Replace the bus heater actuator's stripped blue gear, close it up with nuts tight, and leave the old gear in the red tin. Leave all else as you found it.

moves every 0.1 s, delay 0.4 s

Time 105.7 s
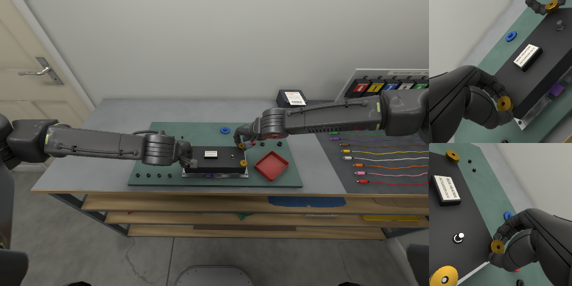C548 R525615351501600499445502583019t512524604i520555605m505556605r492533549l482533544e595537297 L475615334500600499487499401019t513477604i521446606m505446605r492466549l482466544e400549300 E500549

R500499498500443501500t501514496m499493497r500501499l500501499 L499497500501443502500r499499499e572459508
R499499498500438501500 L499497500501439502500e568470504
R499498498500437501500 L500498499501437501500e560480501
R498498498500443501500e457510523 L500497499501444501500e547488499
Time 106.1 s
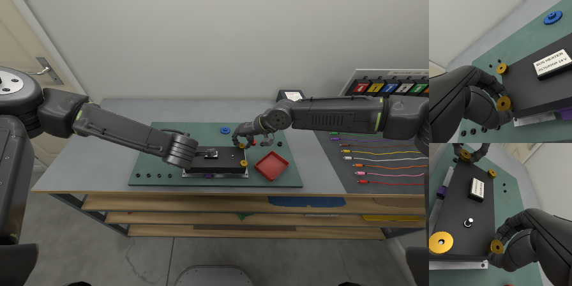C548 R526615352502600500411502546019t513524604i520555604m506555605r492534548l482534543e598544296 L475615334501600499538499407018t512477604i521446606m505445605r492466548l482465543e418535308 E500549

R498498498499453501500e459500520 L501498499501453500500e535494499
R498498498500469500500 L501498499500469500500
R499498498500484500500
hold
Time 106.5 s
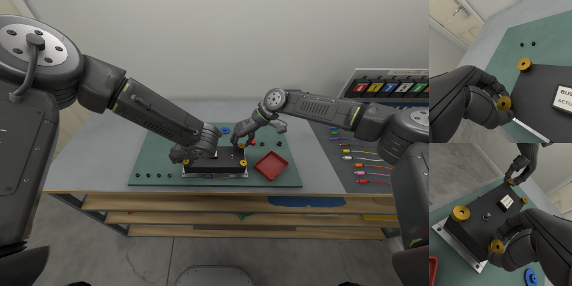C548 R525615352501600500402501481019t513524604i520556605m505556605r492535547l481535543e590554301 L475615334500600500587500451019t513477604i521446606m505446605r491465547l482465543e439523310 E500549

R499499498
hold
hold
Le503498499
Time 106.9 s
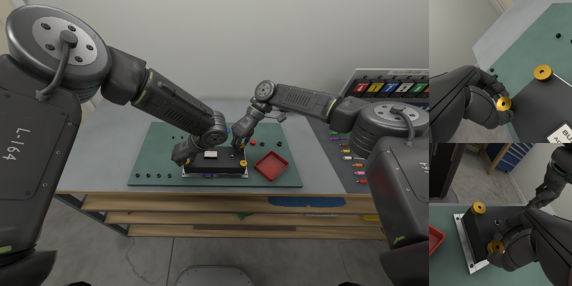C548 R525614351499600500419500442019t514524604i520555605m505555605r492535547l481535543e581554306 L475615334500600500600500492018t513477604i521446606m505446605r491465547l482465543e448521309 E500549

R499498498 L499498499
R500497498 L499497499e507494497
R500496498t499514496m500494498r500501499 L499496499e508493497
R499496499 L500495499e508493497
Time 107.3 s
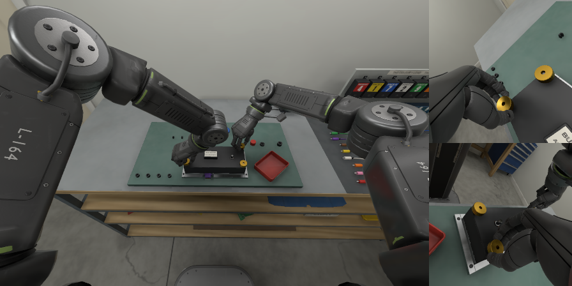C548 R525614351499600500420499440019t514524604i520555605m505555605r492535547l481535543e580554306 L475615334500600500600500494019t513477604i521446606m505446605r491465547l482465543e448521309 E500549

R499495499 L499495498
R499495499 L499495498
R500494499 L499494499
R500495499 L499494499
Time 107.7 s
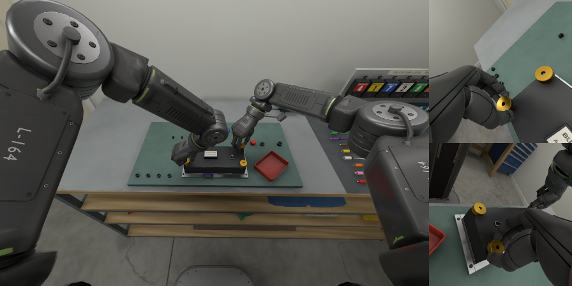C548 R525614351499600500420499440019t514524604i520555605m505555605r492535547l481535543e580553306 L475614334500600500600500493019t513477604i521446606m505446605r491465547l482465543e450519308 E500549

R500496498
hold
hold
hold
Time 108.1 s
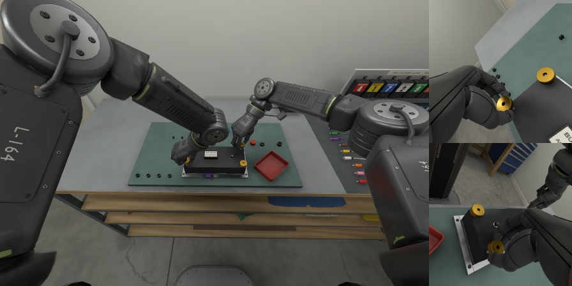C548 R525612351500600500420500441019t512524604i520555605m505556605r492536547l481535542e580553306 L475613334500600500600500493019t513477604i521446606m505446605r491465547l482465543e451517307 E500549

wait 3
L499499499
Li497511496m500506498r500499499l500500499
R499499499
L499499499
hold
hold
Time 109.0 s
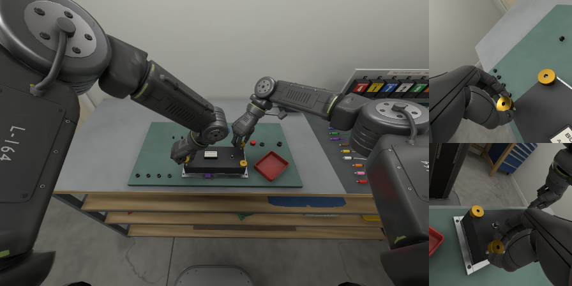C548 R525612351500600500420500441019t512524604i520555605m505556605r492536547l481535542e581552306 L475612334500600500600500493019t513477604i521446606m505446605r491465547l482465543e450517307 E500549

R498495503500511500500 L495495500500510500500
R495491509500523500500e507493498 L491492503500521500500t501485496i499510497
R492491517501533500500 L484492507500530500500
R489494523501538500500 L479495510500535500500
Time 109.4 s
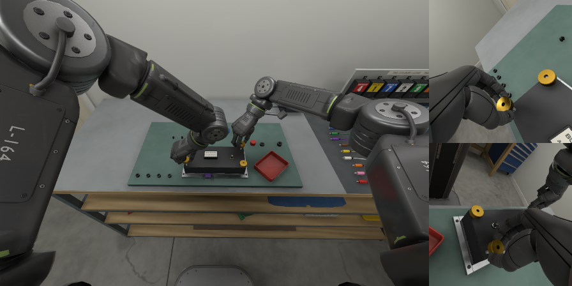C548 R525612351500600500419500441019t512524604i520555605m505556605r492536547l481535542e580552306 L475612334500600500600500493019t513478604i519446605m505446605r491464547l481465542e450517307 E500549

R486497528500541500500 L475498512500537500500e462495496
R486499530500542500500 L474500512500538500500e449504498
R486500530501542500500 L475502511501538500500e448507496
R486502528501542500500 L478505510501538500500e448511494
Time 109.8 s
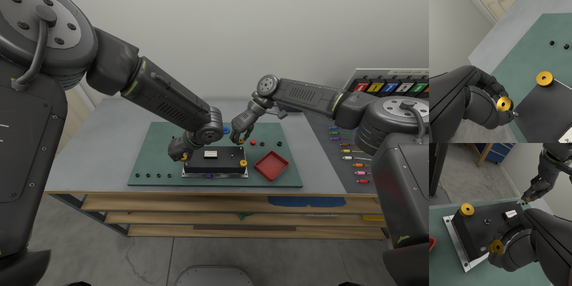C548 R524609355500600500407500463019t512524604i520555605m505556605r492536547l481535542e583550305 L471609336500600500595500470019t513478604i520446606m505446605r491464547l481465542e445512305 E500549

R488505524501543501500 L482509508500538500500e445520493
R490509521501543501500 L485513506500539500500e440531492
R492514517501543501500 L488517505500539499500e440540490
R493518512501542500500e475473506 L491521503501538499500e443545487
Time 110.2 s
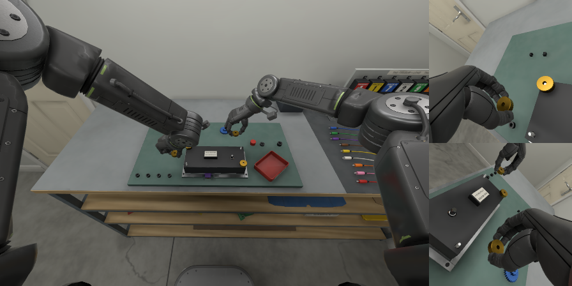C548 R520610366501600499401501511019t512524604i520555605m505556605r492536547l481535542e582547306 L463610341499600500573500432019t512478604i520446606m505446605r491464547l481465542e428514304 E500549

R495521507501539500500e469472506 L494522501501535499500e450546485
R497523503502536500500e456470506 L497523500501533500500e459544486
R500524500501534500500e454477506 L499523500501531500500e467541486
R501524499501533500500e467494506 L500523500501530499500e473537485
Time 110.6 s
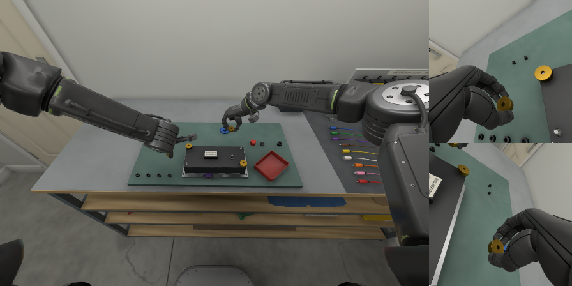C548 R517613372501600499415501552019t512524604i520555605m505556605r492536547l481535542e579543307 L459614343499600499541500409019t512478604i520446606m505446605r491464547l481465542e413522302 E500549

R501524498501531500500e488516506 L500523499500528499500e477534485
R500523499501526501500e502529505 L500521499500522499500e484528489
R501519500502518501500e506531504 L500518499500514500500e491522495
R501513500501510501500e505522502 L501512499501507500500
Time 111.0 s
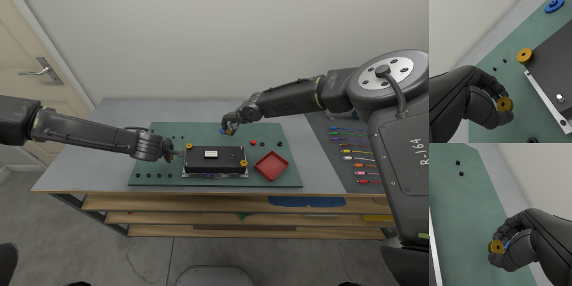C548 R516622375501600499449501586019t512524604i520555605m505556605r492536547l481535542e565532309 L458623344499600500497500400019t512478604i520446606m505446605r491464547l481465542e397539297 E500549

Re503513501
L501501499500501499500
hold
Rt502513496i499494499m501492498
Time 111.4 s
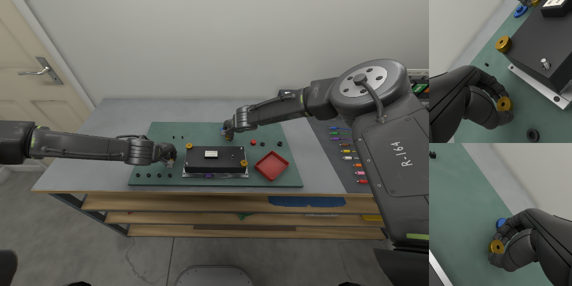C548 R516629375500600500474500597019t512524604i520555605m505556605r492536547l481535542e566540310 L458629344500600500473500404019t512478604i520446606m505446605r491464547l481465542e393547294 E500549

hold
Rt501508498i499497499m500496498 Lt501492498i499506499m500504499
Rt499501500i500500499m499500500 Lt500499500i500501500m500501500
Rt499499500i500501500m499501500 Lt500501500i500499500m500499500
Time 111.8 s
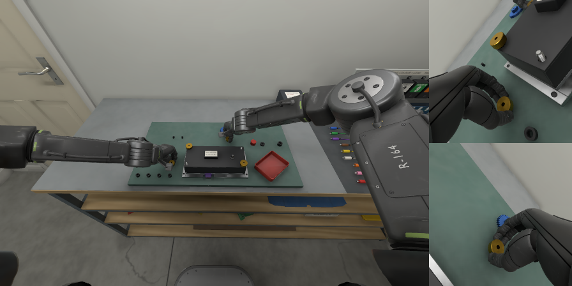C548 R516630375500600500477500597019t512524604i520555605m505556605r492536547l481535542e567542311 L458630344500600500472500404019t512478604i520446606m505446605r491464547l481465542e392547294 E500549

Rt499499500i500501500m500502500 Lt500501500i500498500m500498500
Rt500498500i500502500m500502500 Lt500502500i500498500m500498500
Rt500498500i500503500m500503500 Lt500502500i500497500m500497500
Rt500494500i500506500m500505500r500499501l500500501 Lt500506500i500493500m500494500r500500501l500500501
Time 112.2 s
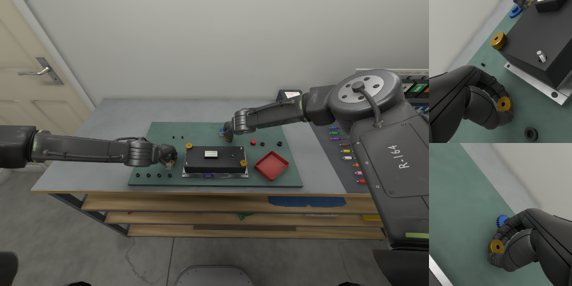C548 R516630375500600500476500597021t513523604i520556604m505556605r492536547l481535542e567542311 L458630344501600500472500404021t512479605i520446606m505445606r491464547l481465542e392547294 E500549

Ri500504501r500498505l501498505 Lt501504500r500502505l501501504
Rr500499504l500499503 Lr500501504l500501503
Rr500499506l501498505 Lr500501506l501501505
Rl500500502 Li500500499
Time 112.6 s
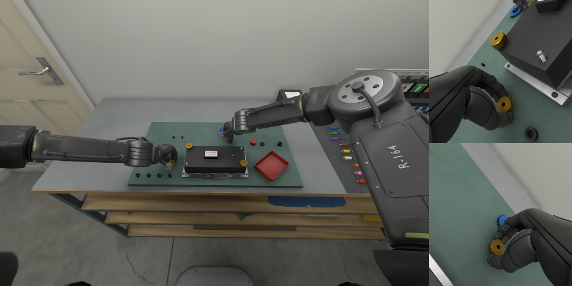C548 R516630375500600500476500597024t512521604i520558605m505559606r492536547l481535542e567542311 L458630344501600500472500404025t512481605i520443606m505443606r491464547l481465542e392547294 E500549

Rr500499504l500500502 Lr500501504l501501503
Rr500500502l500500501 Lr500500502l500501502
Rl500500501 Lt500499500l500500501
R501495499500502500500l501499502 L501496499500502500500r500500501l500500501
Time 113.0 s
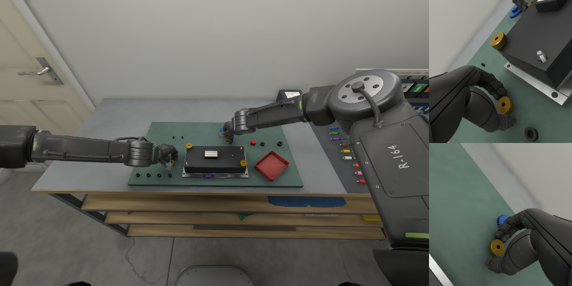C548 R516630375500600500476500597034t512516604i520562606m505563606r492534552l482533547e567542311 L458630344501600500472500404034t513484605i520437606m505438606r491466552l482467547e392547294 E500549

R501486499500505500500e504498499 L501487499500506500500e495497495
R501475499500512500500e508497498 L500478499500515501500e491495490
R501463498500522500500e504491498 L500472498500526501500e485493485
R501457496500532500500e495482498 L501470498500535500500e486491485
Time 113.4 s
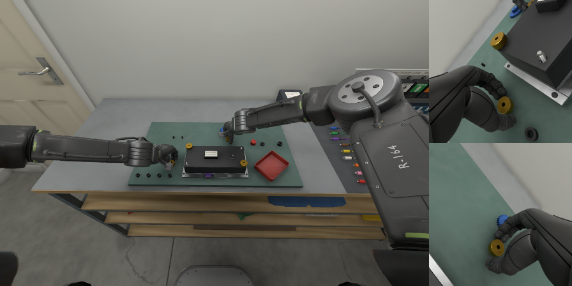C548 R516630375500600500477500597034t512516604i520562606m505563606r492534555l482533549e567542311 L458630344500600500472500404034t513484605i520438605m505438606r491466555l482467550e392547294 E500549

R501457492500538500500 L501470499500540500500e490492487
R502462486500540499500 L502470501501541499500e493493491
R505471478500541499500 L504472503501542499500e499497498
R508479469500541499500 L507474504501542499500e504501505
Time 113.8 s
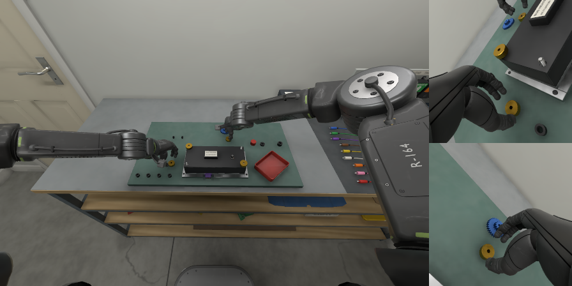C548 R516622375500600500493500600034t512516604i520562606m505563606r492534555l482532550e568540310 L458624344499600499454499411034t513484605i520438605m505438606r492466556l482467550e389546290 E500549

R510489460500541500500 L512479505500543499500
R511495454500541500500e483483498 L516482505500543499500
R512499451500541499500e476476496 L519487507500543499500
R512500449500542499500e468470493 L522490508500543499500
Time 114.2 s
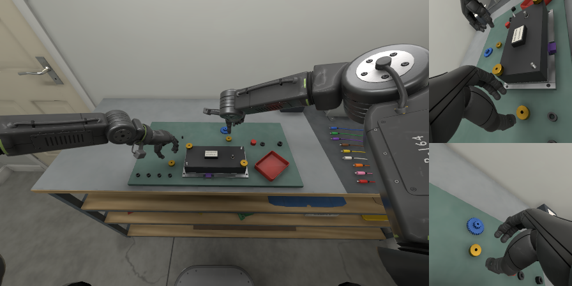C548 R517610370500600500538500592034t512516604i520562606m505563606r492534555l482532550e565532309 L458614344499600500418499442034t513484605i520438605m505438606r492466556l482467550e386543287 E500549

R513499449500542499500e467469490 L524494510500543499500
R513499450499541499500e472474490 L526497511500543499500
R513499452499539499500e477479491 L528499512500542500500
R512501459499535499500m501499500e483486493 L527500511500540500500
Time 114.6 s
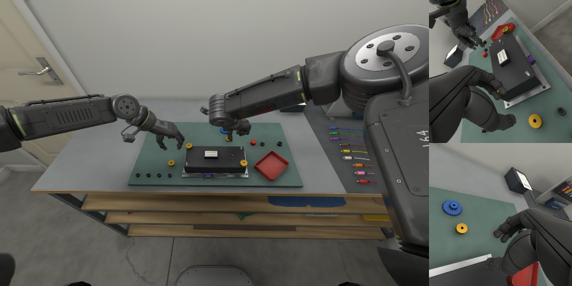C548 R520608355499600500576500565034t512516604i520562606m505563606r492534555l482532550e560526308 L463609347499600500401499488034t513484605i520438605m505438606r492466556l482467550e391546292 E500549

R509503469499529500500e484491495 L522503509500536500500e553506527
R506504480499521500500e486496497 L516504506501528500500e543501520
R503503489 L509502502501517500500
L503500500
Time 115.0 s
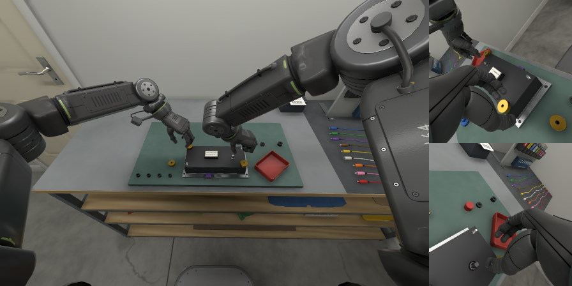C548 R523608339500600501597500524034t512516604i520562606m505563606r492534555l482532550e551517305 L471608351500600500407500537034t513484605i520438605m505438606r492466556l482467550e405550303 E500549

hold
hold
hold
hold
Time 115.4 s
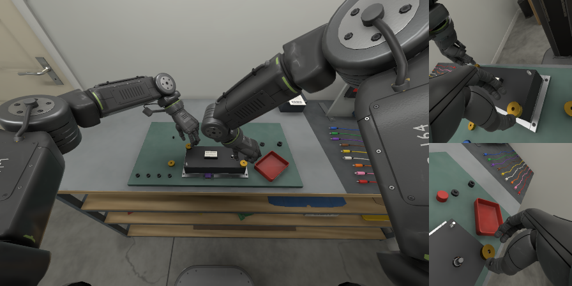C548 R525609333500600500600500501033t512516604i520562606m506562605r492534555l482532550e546514303 L476609353500600500422500563034t513484605i520438605m505438606r492466556l482467550e419551310 E500549

hold
R501500499 L501499499
R502500499 L502499499
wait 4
R500504499 L500504498500501500500
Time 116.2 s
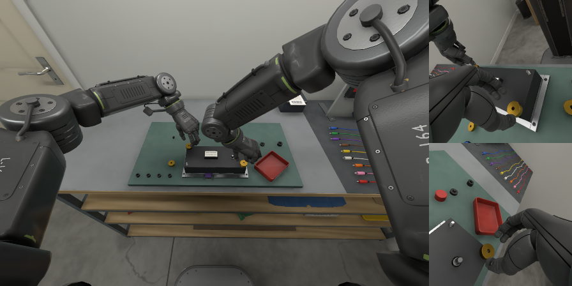C548 R525609332500600500600500501033t512516604i520562606m506562605r492534555l482532550e546514303 L476609353500600500423500563034t513484605i520438605m505438606r492466556l482467550e420551310 E500549

R499508498501501500500 L499508498e504501502
R499510498 L499511498e506501503
R499509499 L499510498e505499503
R500508499 L499509498
R500508499e501510506 L500508498
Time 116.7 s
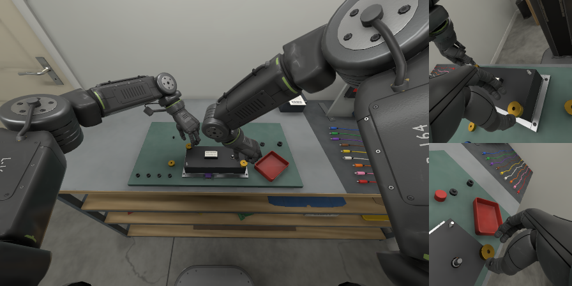C548 R525610333500600500600500501033t512516604i520562606m506562605r492534555l482532550e547514304 L476610353500600500423500564034t513484605i520438605m505438606r492466556l482467550e420551310 E500549

R500508498 L500507498
R500507499t501503500i500496500m500497500 L500506499t500497500i500502500m500503500
Rt501505500i500494500m500494500 L500504499t500495500i500504500m500506500
Ri500494500 Lt500495500i500504500
